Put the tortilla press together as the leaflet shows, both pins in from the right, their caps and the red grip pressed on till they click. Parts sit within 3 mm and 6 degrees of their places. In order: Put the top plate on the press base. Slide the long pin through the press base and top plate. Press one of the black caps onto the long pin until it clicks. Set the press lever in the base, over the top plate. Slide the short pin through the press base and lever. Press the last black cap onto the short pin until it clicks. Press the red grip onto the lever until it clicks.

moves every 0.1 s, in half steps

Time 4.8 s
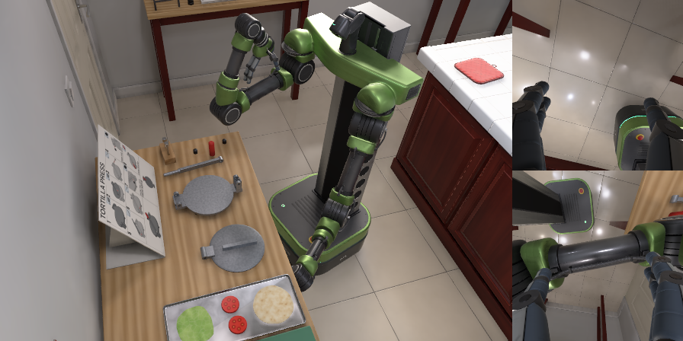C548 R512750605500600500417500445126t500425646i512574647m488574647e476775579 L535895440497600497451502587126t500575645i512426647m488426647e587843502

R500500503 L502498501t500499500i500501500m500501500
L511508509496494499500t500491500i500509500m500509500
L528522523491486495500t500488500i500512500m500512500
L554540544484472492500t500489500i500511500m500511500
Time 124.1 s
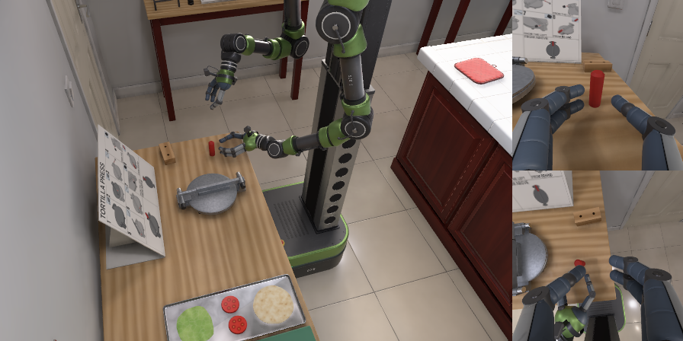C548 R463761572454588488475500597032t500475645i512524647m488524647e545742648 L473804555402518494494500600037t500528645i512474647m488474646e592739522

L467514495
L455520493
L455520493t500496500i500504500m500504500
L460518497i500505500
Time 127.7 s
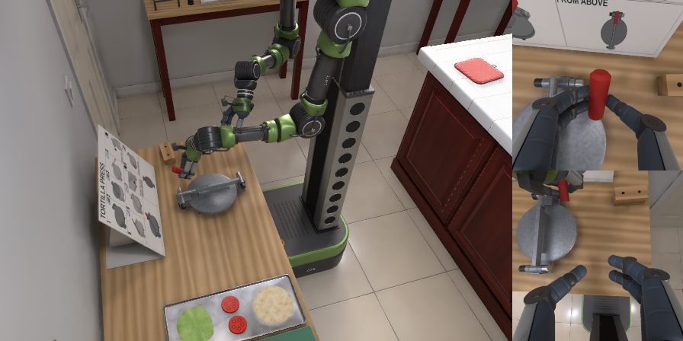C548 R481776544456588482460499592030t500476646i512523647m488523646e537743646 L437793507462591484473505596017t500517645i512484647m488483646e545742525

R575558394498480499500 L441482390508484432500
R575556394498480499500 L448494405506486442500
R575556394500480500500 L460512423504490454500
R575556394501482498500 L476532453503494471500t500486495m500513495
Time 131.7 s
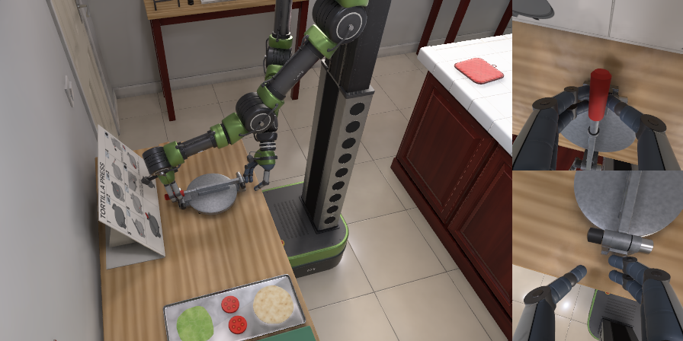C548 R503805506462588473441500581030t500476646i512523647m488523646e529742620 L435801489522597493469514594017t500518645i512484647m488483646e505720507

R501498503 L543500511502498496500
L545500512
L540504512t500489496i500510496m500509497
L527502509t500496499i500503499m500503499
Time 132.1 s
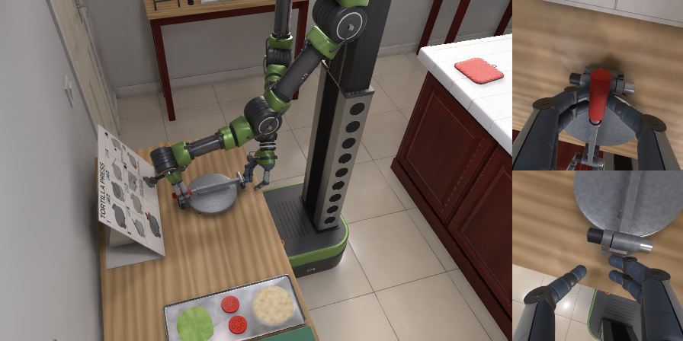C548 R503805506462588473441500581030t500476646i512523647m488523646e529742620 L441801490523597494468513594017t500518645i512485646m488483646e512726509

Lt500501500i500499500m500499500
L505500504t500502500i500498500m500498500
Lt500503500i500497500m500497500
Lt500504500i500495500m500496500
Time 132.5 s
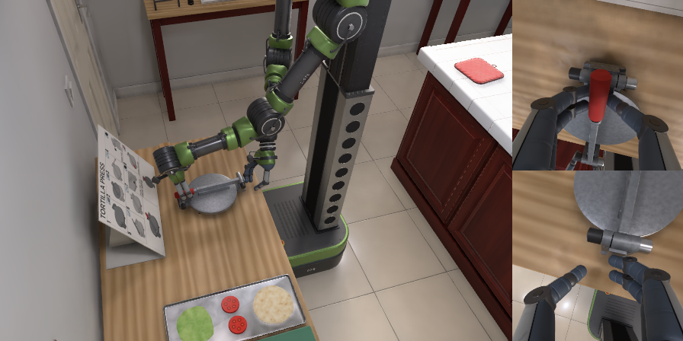C548 R503805506462588473441500581030t500476646i512523647m488523646e529742620 L443801491524597494468514594021t500520645i512482647m488481646e513727510

Lt500508500i500492500m500493500
Lt500509500i500493500
Lt500504500m500496501
hold
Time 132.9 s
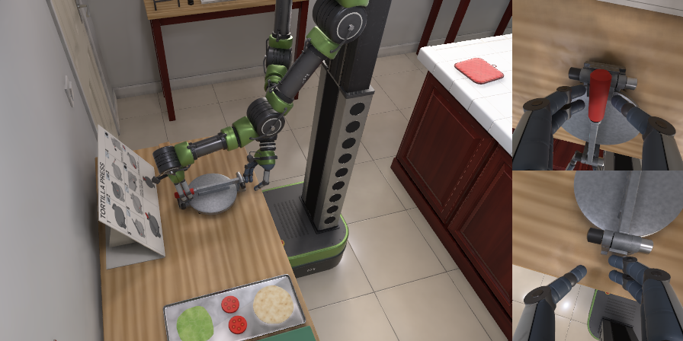C548 R503805506462588473441500581030t500476646i512523647m488523646e529742620 L443801491524597494468514594037t500528645i512474647m488474647e513727510

hold
L501498503
L502498505
hold
L500498504
L490496498501500507500
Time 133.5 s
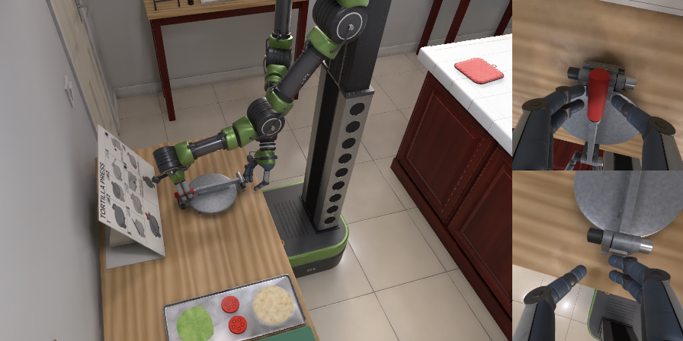C548 R503805506462588473441500581030t500476646i512523647m488523646e529742620 L443801491523597494468514594037t500528645i512474647m488474647e513727510

L477496493504500517500
L460492486507502526500
L449492482510502534500
L440490478510502539500
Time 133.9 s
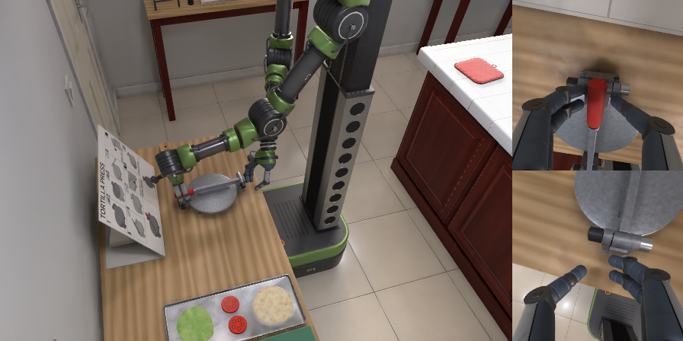C548 R504804506462588472441500581030t500476646i512523647m488523646e529742620 L439801490511599499469505595036t500527645i512474646m488474647e514727509

L423488471509500542500
L426490474507498535500
L455500488507498525500
L475496509
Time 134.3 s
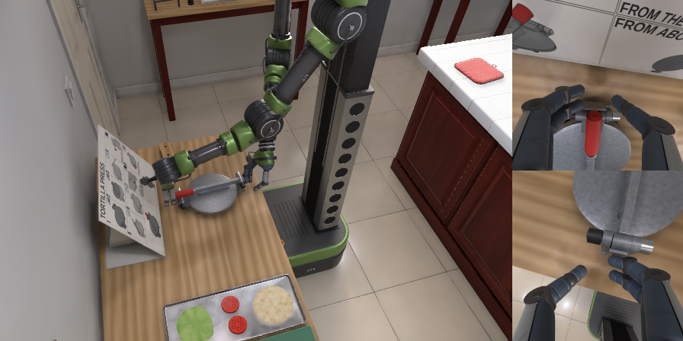C548 R503805506462589473441500581029t500476646i512522646m488523646e529742620 L426800486492600503469494595036t500527645i512474647m488474647e512725505

L490490526
L498492538
R503498503 L496494537
L496498526
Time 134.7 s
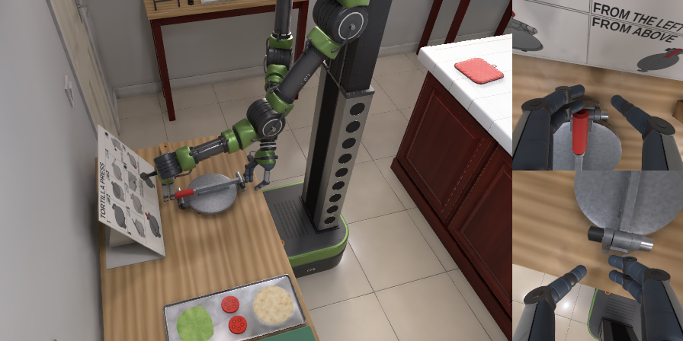C548 R504805506462588472441500581030t500476646i512523647m488523646e529742620 L425799491490599504469493595036t500527645i512474647m488474647e513726507

hold
hold
hold
hold
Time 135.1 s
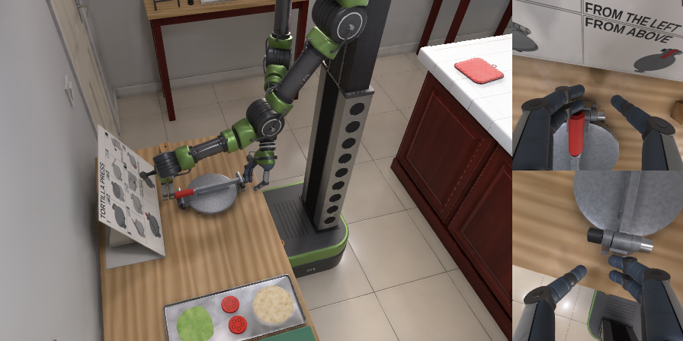C548 R503805506462588473441500581030t500476646i512523647m488523646e529742620 L425799492490599504469493595036t500527645i512474647m488474647e513726508

hold
hold
L506496502500502500500
L510496502
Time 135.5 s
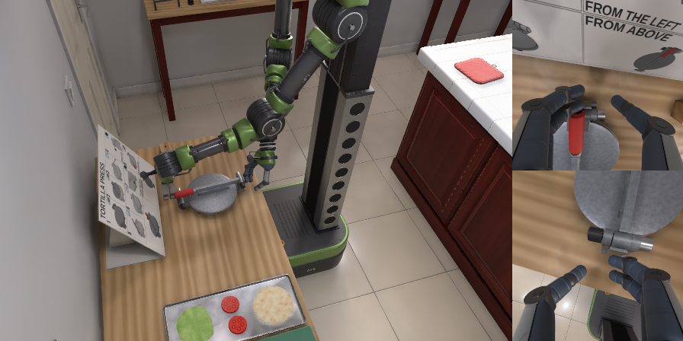C548 R503805506462588473441500581030t500476646i512523647m488523646e529742620 L425799492490599504469493595036t500527645i512474647m488474647e513726508

L516496502
R499498502 L517498505
R497498501 L519500508
R492498499 L520502508
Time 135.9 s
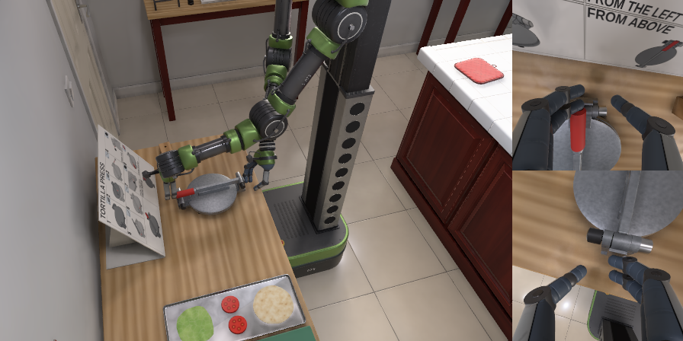C548 R503805506462588473441500581030t500476646i512523647m488523646e529742620 L427799492489599504470493595036t500527645i512474647m488474647e516728509

R490498498 L524504510
R488498497 L528506511
R485498494 L533510513
R482498491 L538512513m500500499
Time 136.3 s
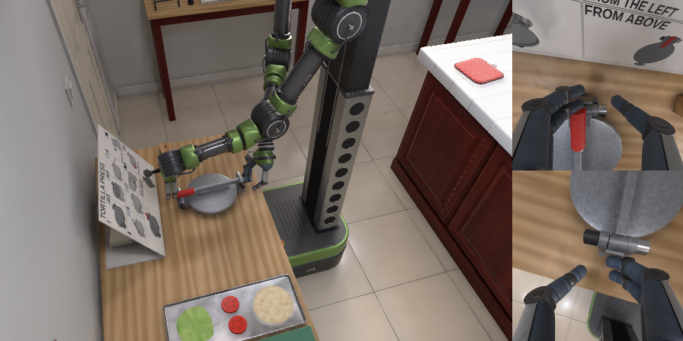C548 R502805507463589474442500581028t500476646i512519644m488523646e529742620 L428798493487599503472494596037t500527645i512474647m488473647e517729510

R480496490i500505503 L542512515
R479496487i500507504 L545514516m500501499
Ri500509504 L546514514
Ri500512505 Lm500504499
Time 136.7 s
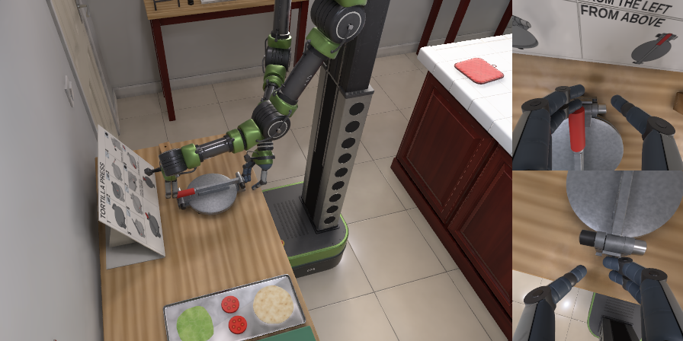C548 R501805507463589474443499582026t500476646i512515643m488523646e529742620 L428798493486599503474494596038t500527645i512474647m488471647e519730510

R504498500500500500500i500514506 L504498500500500500500t500501500i500499500
Ri500516506 Lm500505498
Ri500517505
Ri500515503
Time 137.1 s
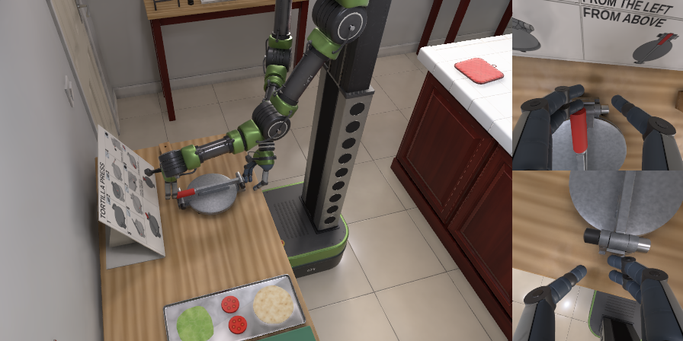C548 R503805507463589475443499582030t500476646i512523648m488523646e529742620 L428798492485599503476494597038t500528645i512473647m488473646e518729509

Lm500503499
Ri500511502
hold
Ri500512502
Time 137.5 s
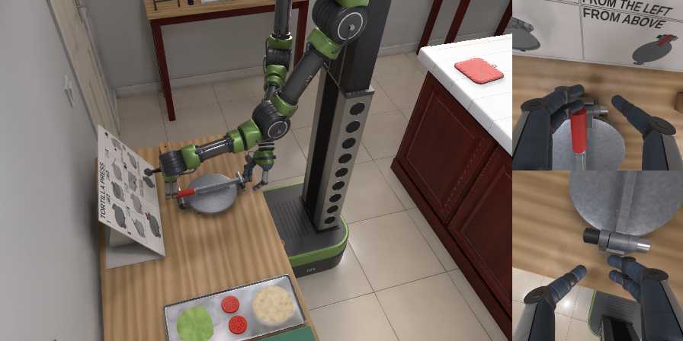C548 R502805507463589474442500582029t500476646i512522647m488523646e529742620 L428798492485599503475494597038t500528645i512473647m488474646e518729510

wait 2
Ri500513501 L506498507m500502500
L505498509
hold
Lm500501500
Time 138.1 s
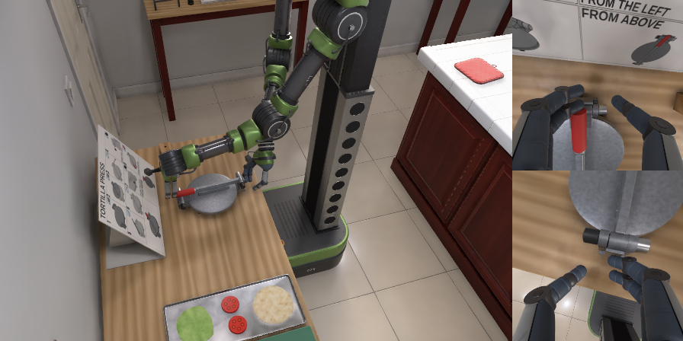C548 R502805507463589474442500582029t500476646i512522646m488523646e529742620 L427798493485599503475494597038t500528645i512473647m488474647e518729510

Ri500513502
hold
Ri500513502 Lm500501499
R500498504 L505500504501496498500
R512492507497498503500 L497502503502492494500
R529482509497496503500i500513502 L488500502505488489500
R540460514497496503500 L487472501504488491500
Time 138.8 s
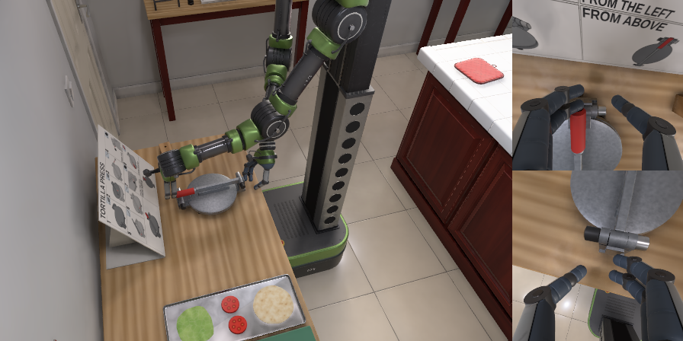C548 R504804507462589473442500581034t500476646i512532648m488523646e530743621 L427799493488599504471493596038t500528645i512473647m488474646e516728509

R545442516i500496500 L489438500500492494500
R551434518i500490499 L494412500m500499500
R557438519i500489498 L497404501
R555452520 L499416502m500499501
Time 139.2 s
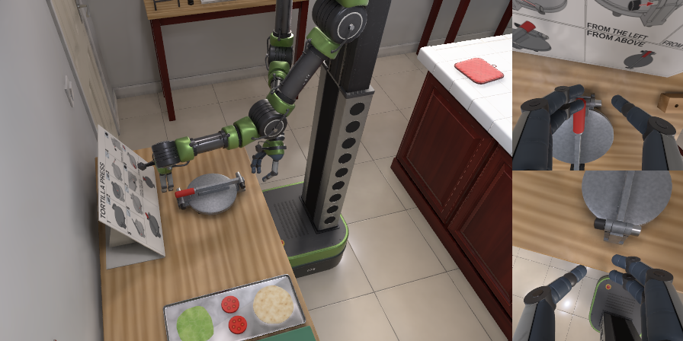C548 R512794510462588472441500581031t500476646i512526648m488523646e531743626 L425787492490599503468494594038t500528645i512473647m488474646e515728509

R545466516 L499434502
R526482511 L501460503
R513492505
L501494503
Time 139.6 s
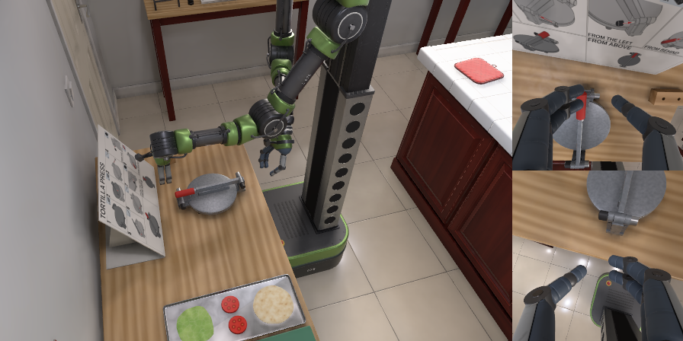C548 R518790512462588472441500581030t500476646i512523647m488523646e532743628 L425778492490599503468494594038t500528645i512473647m488473647e515727509

hold
hold
hold
hold
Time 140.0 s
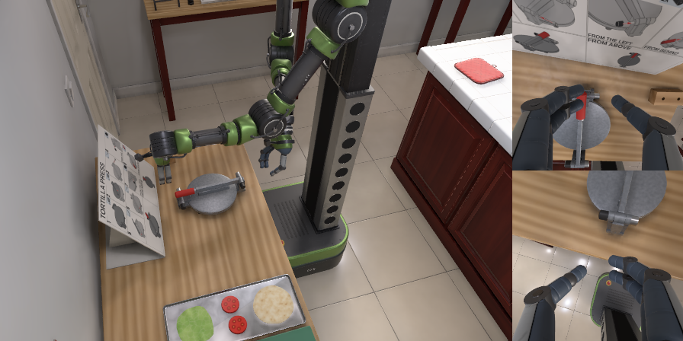C548 R518790512462588472441500581030t500476646i512523647m488523646e532743628 L425778492490599504468493594038t500528645i512473647m488473647e515727509

R501498503
hold
hold
hold
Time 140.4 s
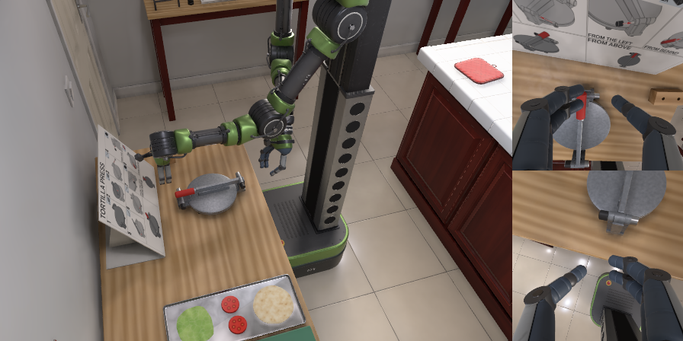C548 R518790512462588472441500581030t500476646i512523647m488523646e532743628 L425778492490599504468493594038t500528645i512473647m488473647e515727509

done
